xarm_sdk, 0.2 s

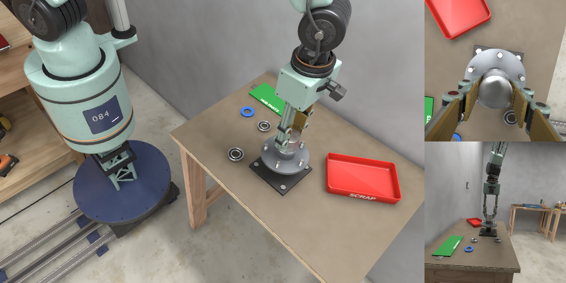R 674 313 156, 0 0 -100, 5 -100 0, 53. Base. Camera 947 -194 805, -48 40 -78, 65 76 0
arm.set_servo_cartesian([674.0, 313.4, 156.0, 179.9, 0.0, 2.7])
arm.set_gripper_position(257)
base.move(0.0, 0.0, 0.0)

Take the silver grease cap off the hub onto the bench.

arm.set_servo_cartesian([674.0, 313.4, 162.0, 180.0, 0.0, 2.7])
arm.set_gripper_position(212)
base.move(0.0, -0.2, 0.0)
